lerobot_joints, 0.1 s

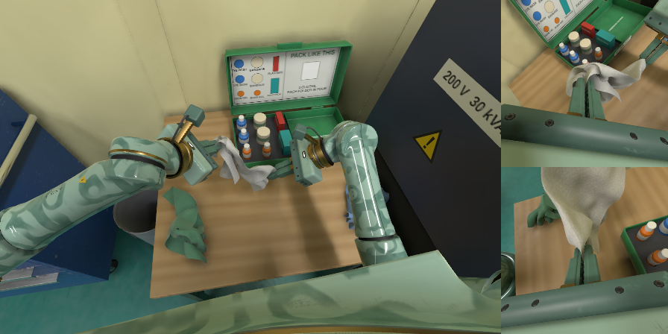R joints 8 5 4 108 95 -120 -30, 410 -133 156, 17 73 -66, 98 -16 7, 2. L joints 47 30 -65 125 47 -82 36, 443 4 259, 59 -49 -64, -80 -49 -36, 3. Torso joints 416. Base. Head -11 56. Camera 111 -14 660, 55 -11 -83, -20 -98 0
{"right_j1.pos": 8.4, "right_j2.pos": 5.1, "right_j3.pos": 4.1, "right_j4.pos": 107.9, "right_j5.pos": 94.6, "right_j6.pos": -120.4, "right_j7.pos": -30.2, "right_grip.pos": 2, "left_j1.pos": 46.6, "left_j2.pos": 30.0, "left_j3.pos": -65.0, "left_j4.pos": 124.5, "left_j5.pos": 46.5, "left_j6.pos": -82.1, "left_j7.pos": 35.9, "left_grip.pos": 2, "t1.pos": 415.5, "forward.pos": 0.0, "left.pos": 0.0, "turn_left.pos": 0.0, "pan.pos": -11.4, "tilt.pos": 56.2}

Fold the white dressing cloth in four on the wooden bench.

{"right_j1.pos": 8.4, "right_j2.pos": 7.2, "right_j3.pos": 3.9, "right_j4.pos": 109.9, "right_j5.pos": 96.4, "right_j6.pos": -121.5, "right_j7.pos": -29.4, "right_grip.pos": 4, "left_j1.pos": 48.0, "left_j2.pos": 33.8, "left_j3.pos": -66.0, "left_j4.pos": 123.6, "left_j5.pos": 51.4, "left_j6.pos": -73.9, "left_j7.pos": 25.9, "left_grip.pos": 0, "t1.pos": 415.5, "forward.pos": -0.1, "left.pos": 0.2, "turn_left.pos": 0.0, "pan.pos": -11.3, "tilt.pos": 56.2}
